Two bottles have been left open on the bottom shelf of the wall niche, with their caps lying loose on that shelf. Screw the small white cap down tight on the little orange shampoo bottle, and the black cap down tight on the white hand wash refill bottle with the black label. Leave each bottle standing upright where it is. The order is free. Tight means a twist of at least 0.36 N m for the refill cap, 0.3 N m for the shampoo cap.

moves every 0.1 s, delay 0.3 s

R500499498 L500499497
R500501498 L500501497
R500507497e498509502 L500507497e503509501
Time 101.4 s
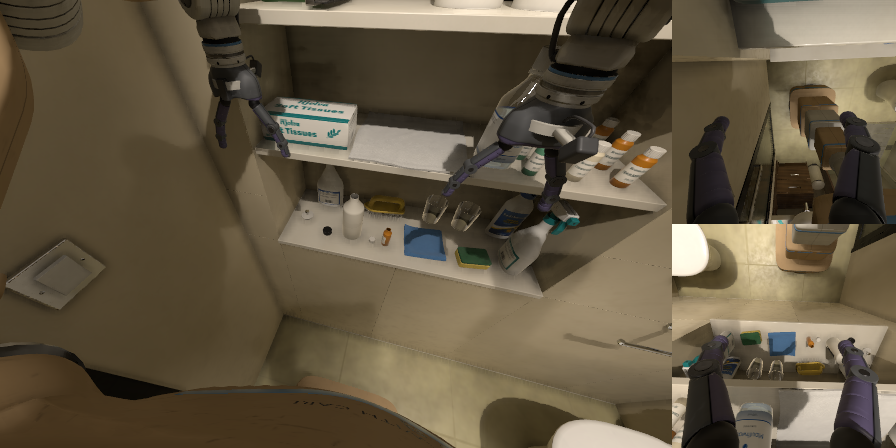C548 R565561321500600500403500525126t500426646i500574647e581491268 L455561361500600500597500474126t500575646i500426647e440495307

R500514497e498517502 L500514497e502517501
R501520498e499523502 L500521496e501523502
R501525498e501525503 L500526497e497524503
R500525498e501524503 L499525497e499524502
R500521498e498523502 L500520497e502522501
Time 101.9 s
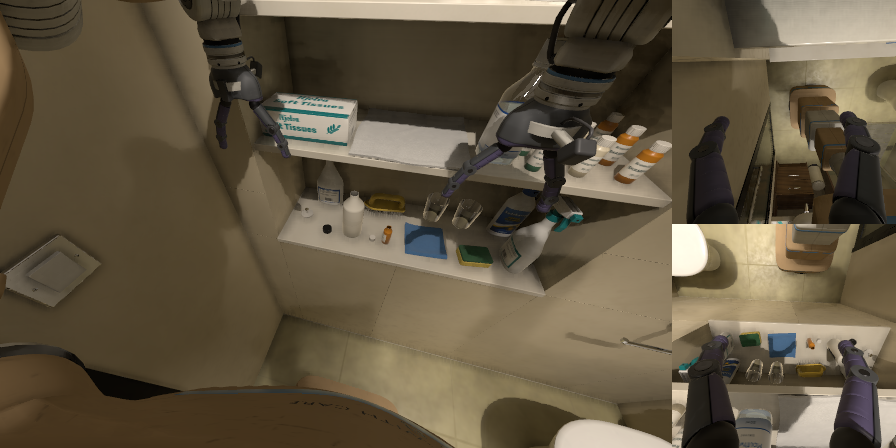C548 R565561320500600500403500525126t500426646i500574647e581490268 L456561361500600500597500475126t500575646i500426647e440494307

R500521497e498523502 L500520497e502523501
R500521497e498523502 L500521497e502524502
R500520498e498523503 L500521497e503523502
R500520498e498523503 L500520498e503522501
R500519498e498522502 L500519498e503522501
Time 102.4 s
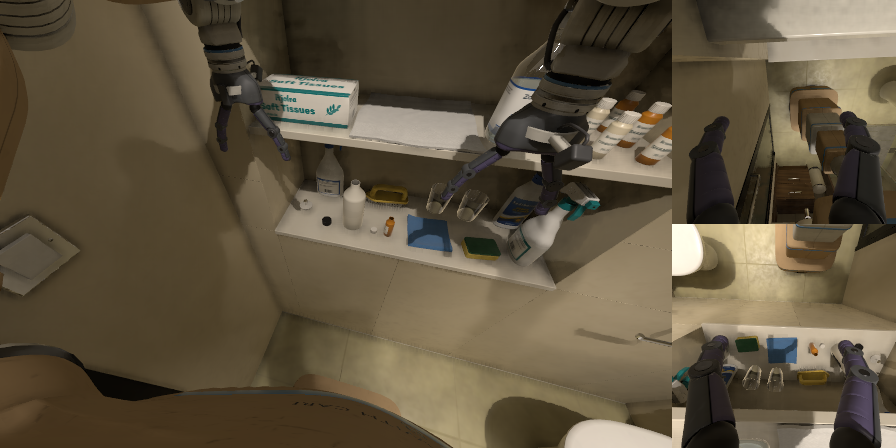C548 R565563320500600500403500525126t500426646i500574647e582491268 L455562361500600500597500475126t500575646i500426647e438494307

R500518498e498521502 L500519497e503521501
R500519498e498522502 L500519497e502521501
R500519498e498521502 L500518497e503521501
R501516498e496520501 L500516497e505521500
R501509497e494516500 L500510497e507517499
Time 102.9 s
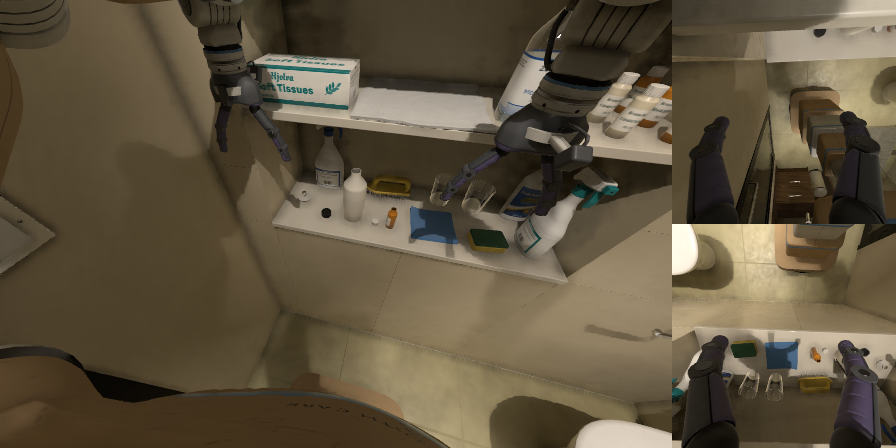C548 R565562320500600500403500525126t500426646i500574647e583491268 L455563361500600500597500475126t500575646i500426647e438494307

R500502497
hold
hold
L500500498
hold
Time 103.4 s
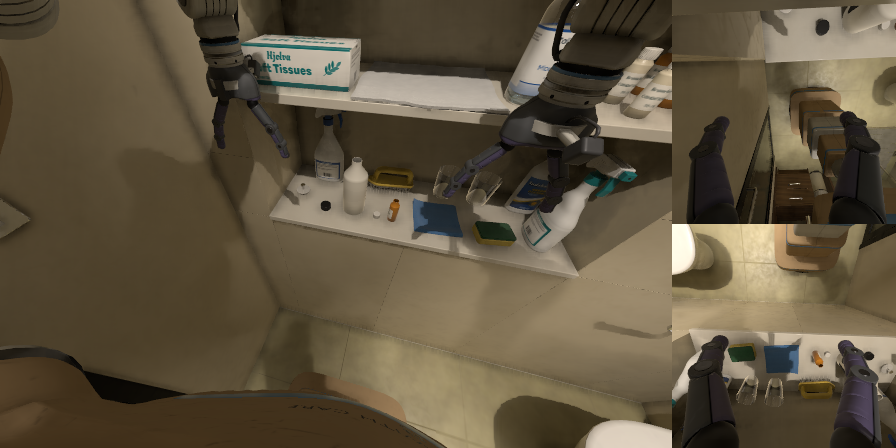C548 R565560319500600500403500525126t500426646i500574647e582491267 L455560360500600500597500475126t500575646i500426647e438493306

R500501499501500500500t500510500i500490500 L501502496501500500500t500489500i500511500
R498503501503499500500t500512500i500488500 L505506494503500500500t500488500i500512500
R495506504507497500500t500511500i500489500e512501497 L511509491506500499500t500489500i500511500
R491510507511495501500t500508499i500490499 L519514488509499498500t500492499i500510499e469500500
R489513510514494502500t500506500i500491500 L525518486512499497500t500494500i500511500
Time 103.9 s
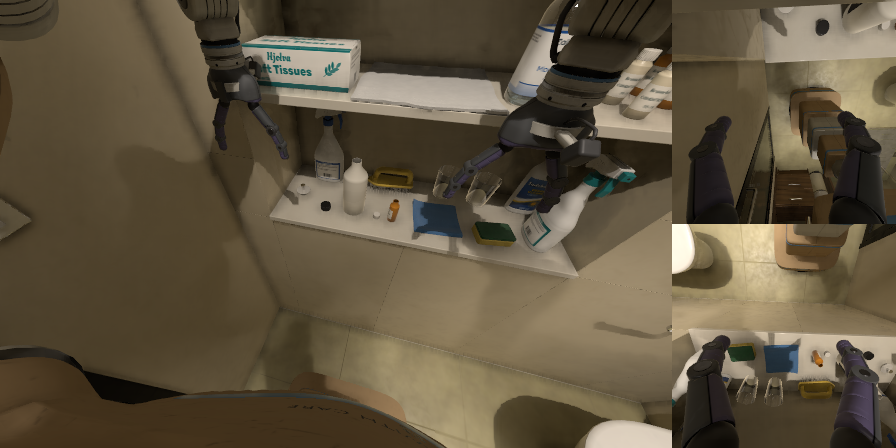C548 R565561320500600501403500525121t500431647i500568647e582491267 L456561360500600501597500475120t500569647i500432647e438493306

R489515511516493502500t500505500i500496500 L529521486513500496500t500495500i500511500
R489515512517493502500 L528521489513500496500t500494500i500512500
R488515513517493502500t500504501i500486500 L526522492513500496500t500493500i500512500
R488514513517493502500t500499500i500497500 L523523496513500495500t500492500i500512500
R487515513517493502500t500502500 L521525500513500495500t500492500i500512500
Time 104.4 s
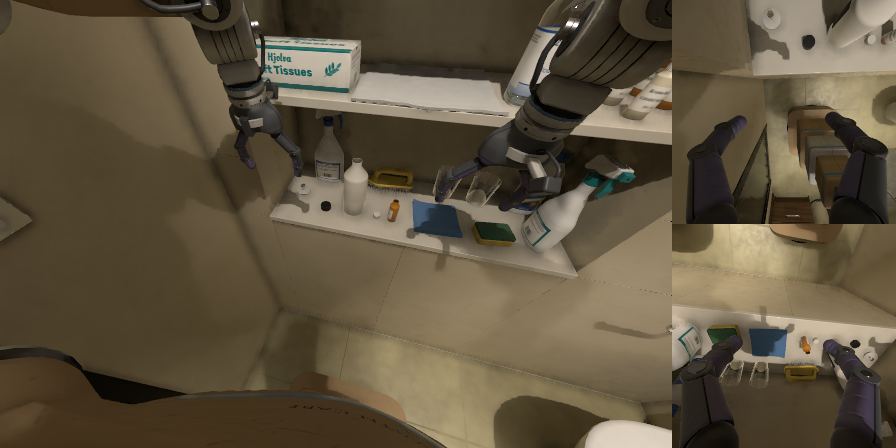C548 R560567326498597522401494515095t500443646i500555647e592493265 L467571355504598519597501475092t500557646i500448647e424494306

R488515512516493502500 L517525505513500496500t500492500i500511500
R488516512516493501500 L515526510513501496500t500492500i500505500
R489516513517493501500 L513527514514501496500t500492500i500504500
R488516513517493502500 L511527516514501496500t500489500
R488515512517493502500 L511526515514502497500t500494499i500513497
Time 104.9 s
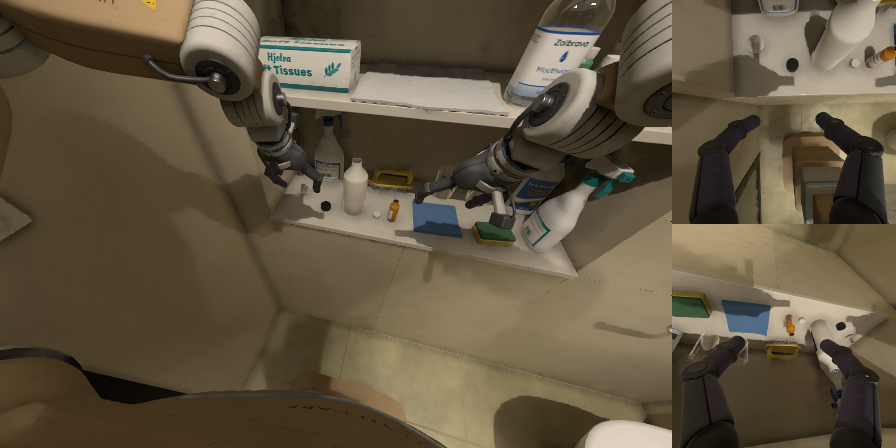C548 R554575334491587548401489500089t500446646i500552647e600500266 L478583356510591541597500476062t500544646i500465647e423500310

R488516512517492501500 L511527516514502497500t500497500i500501500
R488516513517492501500 L510526516514501497500t500492499i500511498
R489516513517493502500 L508525517514501496500t500498500i500495501
R488517513517493502500e510534505 L507525517514502496500
R488517513517493501500e509537504 L505524517514502496500i500493501e497538509
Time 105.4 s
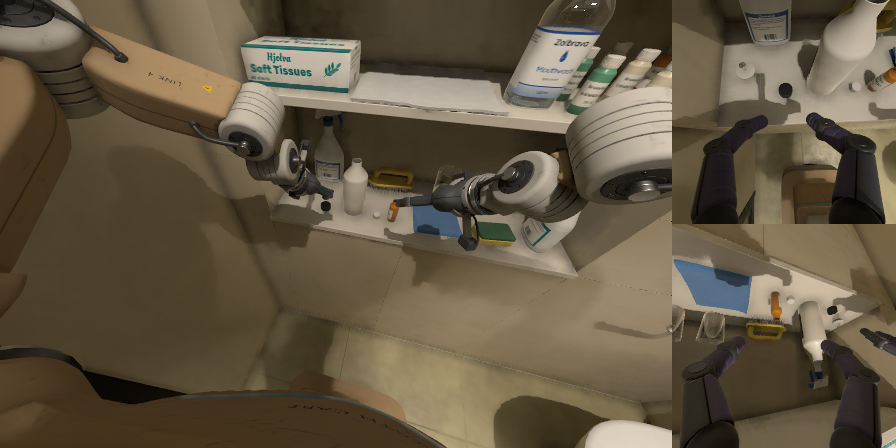C548 R547584342481570569402490484089t500446646i500552647e604511270 L485597365517578560596500474045t500534646i500472646e427511316

R488517514517493501500 L504523516514502496500e491541506
R489517514517493502500 L502521516513503497500e488540506
R490516513516493502500 L501520516513503497500e491534503
R491514512515493501500e499545501 L500519515512502497500e495530502
R492510509513494500500e498541500 L500514512511502497500e500523500
